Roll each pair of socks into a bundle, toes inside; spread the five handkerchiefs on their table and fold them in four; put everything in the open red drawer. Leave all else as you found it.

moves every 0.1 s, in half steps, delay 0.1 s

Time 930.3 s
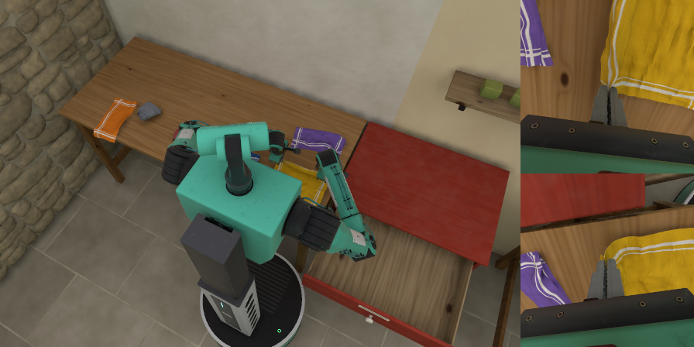C559 R564882475511597521456524414002e586854379 L512885499511597521456524414002e414829498

R483486466518500491500 L484486468518500491500
R484488463518500491500e507502452 L484490468518498491500
R484492465520500490500e508500451 L484490468520498490500
R484494465520500490500e504500451 L483494466520500490500
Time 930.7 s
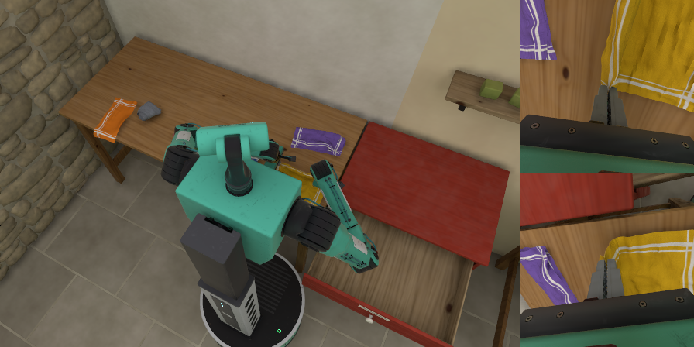C559 R561880469517593533457537417002e587855369 L509882493517593533458537417002e409831496

R482498464518500491500e499500449 L483500466518500491500
R481504463518500491500 L483506466518500491500
R481512463518500491500 L483512466518500491500
R483518462518500491500 L482516464520500490500
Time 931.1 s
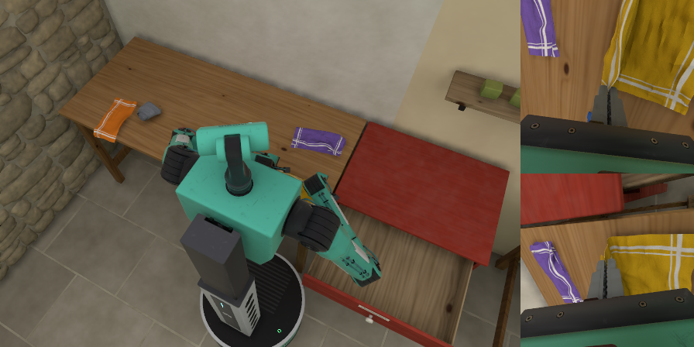C559 R558880462524586545461551424002e587855357 L506882486524586545461551423002e405834492

R484520463518500491500 L483518466520500490500
R483520466518500491500e493494447 L484522468518500491500
R485520470514500493500e494494458 L485522472512500494500
R485524472509500495500 L486524473509500495500
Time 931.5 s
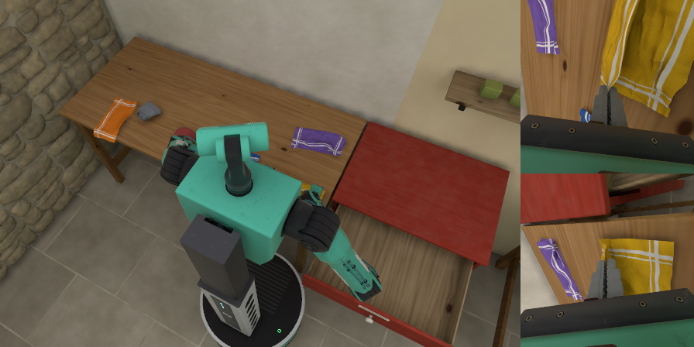C559 R554884454529577556465564431002e585854344 L502886479530577557465564432002e402839486

R485526472507500496500e476502458 L486526473507500496500
R485528472505500497500e462506452 L487528475505498497500
R487528475505500497500e465504457 L488530477505500497500
R489528479507500496500e469502462 L489528479505500497500
